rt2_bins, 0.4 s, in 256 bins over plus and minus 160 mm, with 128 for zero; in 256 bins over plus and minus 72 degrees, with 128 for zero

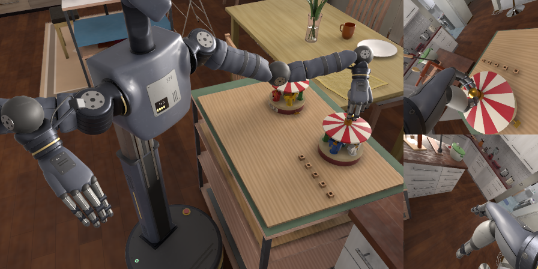R 303 -409 1329, 0 0 -100, 100 0 0, 96, tips 15 -12 123, 21 106 124, 4 106 125, -13 107 122, -28 104 102. L 551 541 1072, 1 1 -100, -51 86 0, 22, tips 16 -28 124, 24 -65 125, 7 -65 125, -10 -43 56, -22 -42 51. Base. Camera 796 -569 1903, -51 54 -67, 76 65 -5

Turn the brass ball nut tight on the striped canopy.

0 128 128 128 128 128 128 0 128 128 128 128 128 128 128 128 128 128 128 128 128 128 128 129 128 128 128 129 200 187 128 131 128 128 125 128 128 125 128 128 128 128 128 128 128 128 128 128
